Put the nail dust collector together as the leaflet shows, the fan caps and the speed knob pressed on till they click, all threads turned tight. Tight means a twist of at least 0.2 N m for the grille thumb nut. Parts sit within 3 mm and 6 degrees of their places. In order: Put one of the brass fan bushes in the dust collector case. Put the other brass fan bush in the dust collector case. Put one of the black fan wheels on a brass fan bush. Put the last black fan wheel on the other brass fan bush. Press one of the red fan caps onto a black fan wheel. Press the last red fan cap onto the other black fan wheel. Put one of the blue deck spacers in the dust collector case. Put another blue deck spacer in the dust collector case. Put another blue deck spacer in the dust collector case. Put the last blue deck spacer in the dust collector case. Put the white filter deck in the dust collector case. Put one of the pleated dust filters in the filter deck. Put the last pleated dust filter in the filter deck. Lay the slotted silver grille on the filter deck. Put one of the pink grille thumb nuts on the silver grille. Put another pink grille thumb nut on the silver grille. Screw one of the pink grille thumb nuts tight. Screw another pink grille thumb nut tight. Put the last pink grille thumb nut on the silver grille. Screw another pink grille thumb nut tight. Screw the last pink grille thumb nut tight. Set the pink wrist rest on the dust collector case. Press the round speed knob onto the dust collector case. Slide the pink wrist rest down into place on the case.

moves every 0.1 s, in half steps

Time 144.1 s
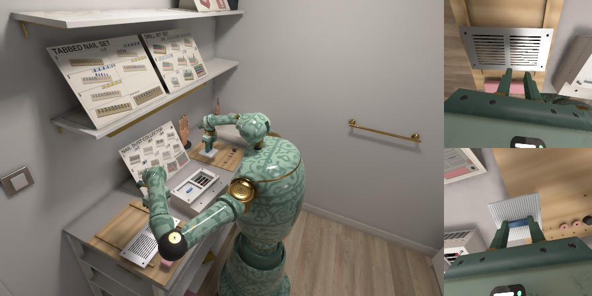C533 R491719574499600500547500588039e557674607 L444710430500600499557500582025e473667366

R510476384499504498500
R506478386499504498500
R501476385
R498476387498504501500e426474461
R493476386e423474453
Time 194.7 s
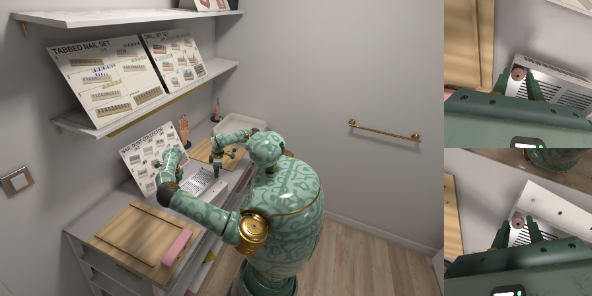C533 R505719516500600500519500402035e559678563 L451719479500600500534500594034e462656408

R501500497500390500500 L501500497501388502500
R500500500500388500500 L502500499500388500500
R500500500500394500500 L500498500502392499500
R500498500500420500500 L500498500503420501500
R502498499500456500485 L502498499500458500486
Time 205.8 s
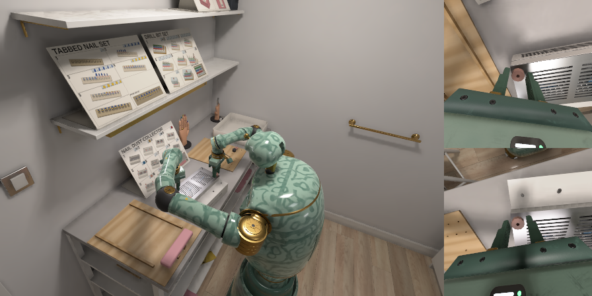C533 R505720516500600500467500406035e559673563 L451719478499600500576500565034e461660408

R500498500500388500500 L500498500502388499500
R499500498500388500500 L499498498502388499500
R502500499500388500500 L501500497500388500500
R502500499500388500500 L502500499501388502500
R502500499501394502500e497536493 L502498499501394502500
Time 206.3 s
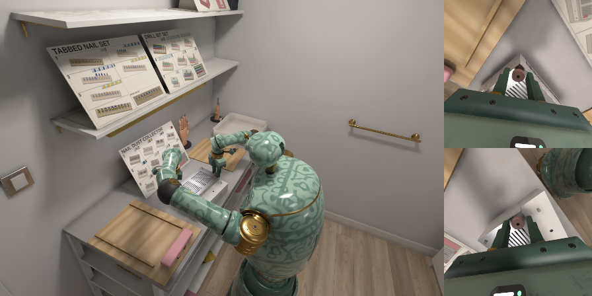C533 R505720516500600500564500424035e558681562 L451720478500600500483500599034e464652409

R500500500500418500500 L502498499502418499500
R500498500500456500486 L500498500502456499486
R500498500500522500500 L500498500500520500500
R502500499500576500500 L502498499498576501500
R502500499500604500500 L502498499500604500500
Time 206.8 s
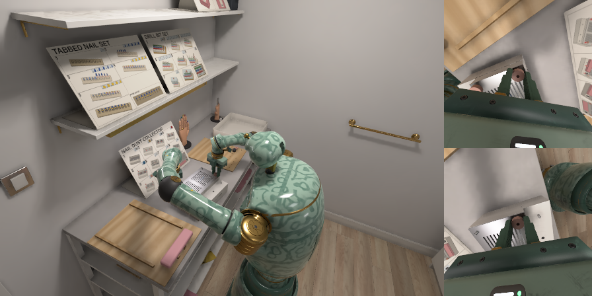C533 R504720516500600500579500439025e558682562 L451719479500600500462500592024e464651409

R502500499500606500500 L502498499499608498500
R502500499500608500500 L502498499499608498500
R502500499500608500500 L502498499499606498500
R502500499500606500500 L502498499500606500500
R502500499499606498500 L502498499500606500500
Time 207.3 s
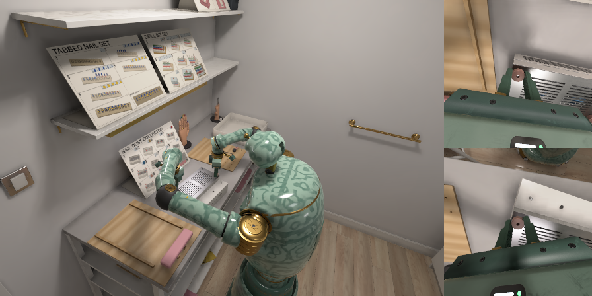C533 R504720516499600500485500401024e559674563 L451719478500600500563500578024e461659408

R502500499499608498500 L502498499500608500500
R502500499500608500500 L502498499497608499500
R502500499502606499500 L502498499497608499500
R502500499500606500500 L502498499500606500500
R502500499500606500500 L502498499500606500500
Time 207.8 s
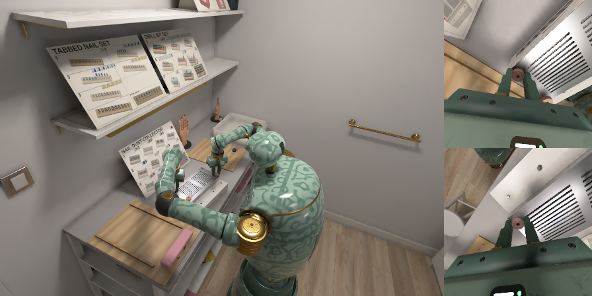C533 R504720516500600500414500449024e560667564 L450720478500600500600500500024e461668407

R502500499500608500500 L503498501500608500500
R502500499499606498500 L503498501499606498500
R502500499499606498500 L503498501499606498500
R502500499500606500500 L502498499500606500500
R502500499500606500500 L502498499500606500500
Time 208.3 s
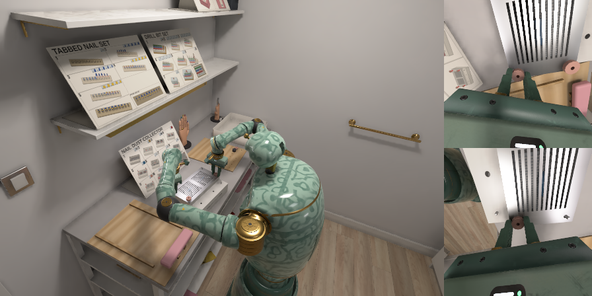C533 R504720516500600500414500552024e560661563 L450720478500600500547500412024e461675408

R502500499500606500500 L503498501500608500500
R502500499500606500500 L503498501500608500500
R502500499499606498500 L503498501500606500500
R502500499499608498500 L503498501500608500500
R502500499500606500500 L503498501500606500500
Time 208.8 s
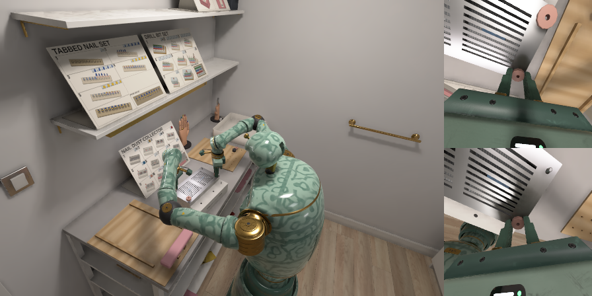C533 R504720516500600500496500600024e560654562 L450720478500600500453500412024e463682410

R502500499500598500500 L503498501500598500500
R502500499500562500500 L503498501500562500500e507520508
hold
R502498499500504500500 L503498501500504500500
hold
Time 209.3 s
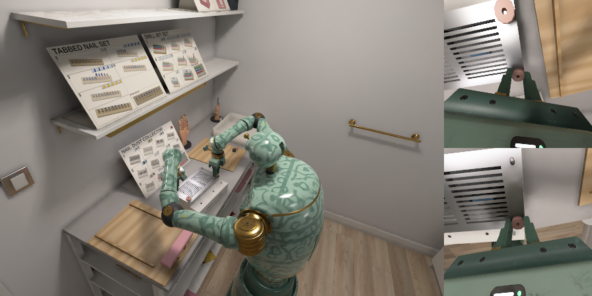C533 R504720517500600500542500591024e560651561 L450720478500600500418500443024e464686411

hold
R501498497500454500510 L503498501500454500510
R502498499500408500500 L503498501500406500500
R502500499500388500500 L502498499501388502500
R502500499500388500500 L501498497501388502500
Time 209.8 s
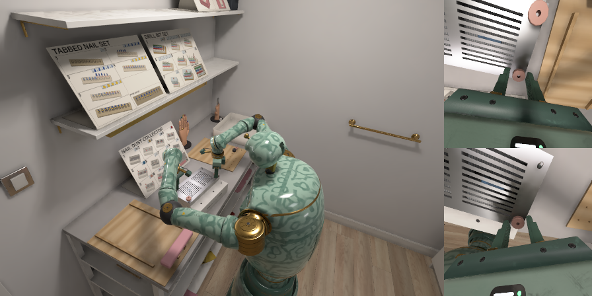C533 R505720516500600500501500600034e560655562 L451720479500600500449500414034e463681410

R500500500500386500500 L501498497502386499500
R500498500500388500500 L500498500502386499500e495476493
R500498500500388500500 L500500500500386500500
R502500499501386502500 L500500500500388500500
R502500499501386502500 L501498497501388502500
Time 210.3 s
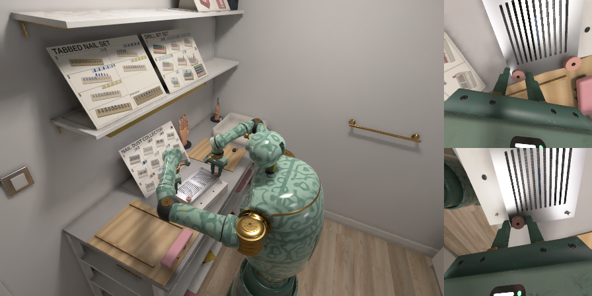C533 R505720516500600500409500542034e560662563 L450720479500600500557500418034e461674408

R500498500500386500500 L501498497501386502500
R500498500500388500500 L502498499502386499500
R500500500500388500500 L500498500502388499500
R502500499500388500500 L499498498500388500500
R501500497501388502500 L499498498500388500500
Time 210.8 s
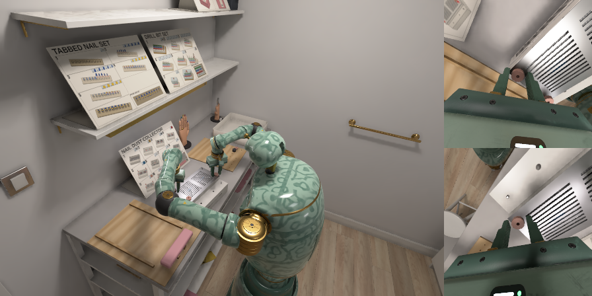C533 R504720517500600500413500451034e559669563 L451720478500600500600500498034e461665408

R501500497501388502500 L502498499503388501500
R502498499500388500500 L502498499503388501500
R500498500500386500500 L502498499500386500500
R500500500500386500500 L500498500500386500500
R502500499500388500500 L502498499502388499500
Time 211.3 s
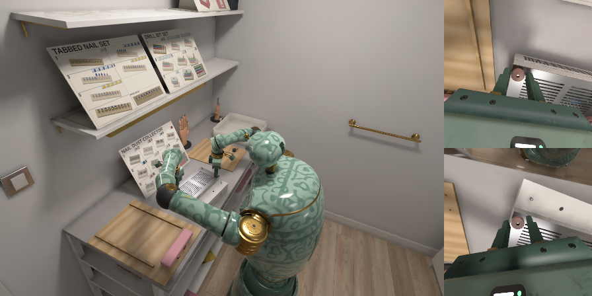C533 R504720516500600500508500400034e559676563 L450720479500600500543500590034e462657408

R502498499500388500500 L501498497503388501500
R502498499500386500500 L501498497501386502500
R502500499500392500500e495538493 L500498500500392500500
R500500500500420500500 L500498500500418500500
R499500498500456500486 L500500500500456500486
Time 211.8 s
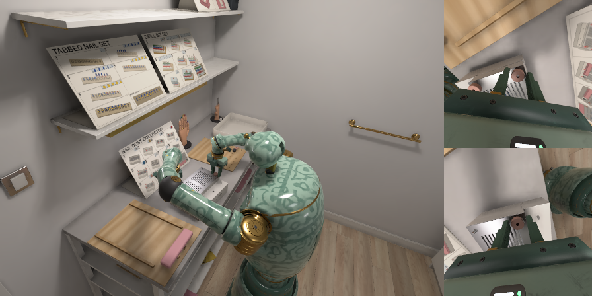C533 R505720516500600500583500444034e558684561 L450720478500600499457500590034e464650410

R500498500500520500500 L502498499500520500500
R502500499500576500500 L502500499500576500500
R502500499500602500500 L502498499500604500500
R502500499500608500500 L502498499499608498500
R502500499500608500500 L502498499499608498500
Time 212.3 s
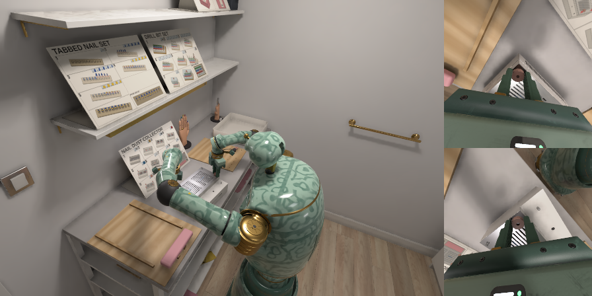C533 R504720516500600499551499414025e559679563 L450720479499600500500500600024e463655409

R502500499500606500500 L502498499499606498500
R502500499500606500500 L502498499499608498500
R502500499500606500500 L502498499499606498500
R502500499499606498500 L502498499500606500500
R502500499499608498500 L502498499500608500500
